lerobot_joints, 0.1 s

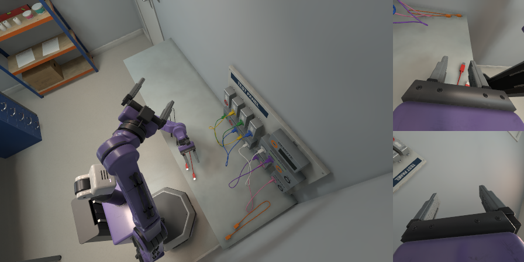R joints 157 2 104 33 89 81 -147, 406 62 784, 71 69 -16, -43 60 68, 94. L joints 75 62 99 117 116 59 -78, 427 56 109, -10 -86 -50, -99 12 0, 50. Torso joints 691. Base. Camera 388 -331 1235, 12 44 -89, 87 -48 -12
{"right_j1.pos": 157.0, "right_j2.pos": 1.7, "right_j3.pos": 104.2, "right_j4.pos": 33.0, "right_j5.pos": 89.3, "right_j6.pos": 81.5, "right_j7.pos": -147.0, "right_grip.pos": 100, "left_j1.pos": 75.2, "left_j2.pos": 62.0, "left_j3.pos": 99.4, "left_j4.pos": 116.6, "left_j5.pos": 116.2, "left_j6.pos": 58.7, "left_j7.pos": -77.6, "left_grip.pos": 53, "t1.pos": 690.6, "forward.pos": 0.0, "left.pos": 0.0, "turn_left.pos": 0.0}

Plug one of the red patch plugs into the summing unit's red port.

{"right_j1.pos": 157.0, "right_j2.pos": 1.7, "right_j3.pos": 104.2, "right_j4.pos": 33.1, "right_j5.pos": 89.3, "right_j6.pos": 81.4, "right_j7.pos": -146.9, "right_grip.pos": 100, "left_j1.pos": 72.2, "left_j2.pos": 58.4, "left_j3.pos": 97.1, "left_j4.pos": 111.5, "left_j5.pos": 116.7, "left_j6.pos": 67.1, "left_j7.pos": -92.7, "left_grip.pos": 53, "t1.pos": 690.7, "forward.pos": 0.0, "left.pos": 0.0, "turn_left.pos": 0.0}
